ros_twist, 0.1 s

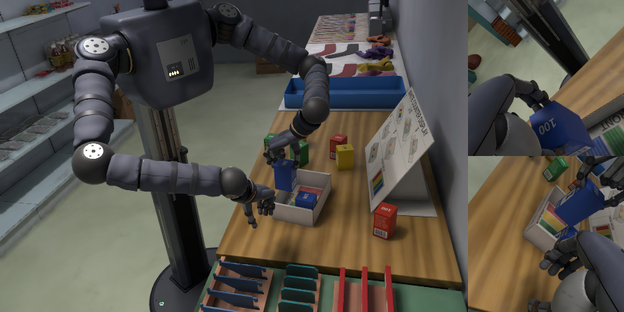R 454 -52 131, 5 7 -100, -36 93 5, 39, tips 15 19 124, 21 74 125, 4 74 125, -12 74 122, -21 38 54. L 397 128 194, 0 -1 -100, 94 35 0, 51, tips 15 -14 124, 24 -79 125, 7 -80 125, -10 -42 56, -22 -42 51. Base. Camera 1106 -624 825, -68 54 -49, 67 74 -12

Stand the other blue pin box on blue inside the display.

right_twist: {linear: {x: 0.000, y: 0.000, z: 0.000}, angular: {x: 0.00, y: 0.00, z: 0.00}}
right_gripper: {position: 0.039}
right_thumb: {thumb_x: 0.000, thumb_y: 0.000, thumb_z: 0.000}
right_index: {index_x: 0.000, index_y: 0.000, index_z: 0.000}
right_middle: {middle_x: 0.000, middle_y: 0.000, middle_z: 0.000}
right_ring: {ring_x: 0.000, ring_y: 0.000, ring_z: 0.000}
right_little: {little_x: 0.000, little_y: 0.000, little_z: 0.000}
left_twist: {linear: {x: 0.001, y: 0.001, z: -0.021}, angular: {x: 0.00, y: 0.00, z: 0.00}}
left_gripper: {position: 0.036}
left_thumb: {thumb_x: 0.000, thumb_y: 0.000, thumb_z: 0.000}
left_index: {index_x: 0.000, index_y: 0.000, index_z: 0.000}
left_middle: {middle_x: 0.000, middle_y: 0.000, middle_z: 0.000}
left_ring: {ring_x: 0.000, ring_y: 0.000, ring_z: 0.000}
left_little: {little_x: 0.000, little_y: 0.000, little_z: 0.000}
cmd_vel: {linear: {x: 0.000, y: 0.000}, angular: {z: 0.00}}
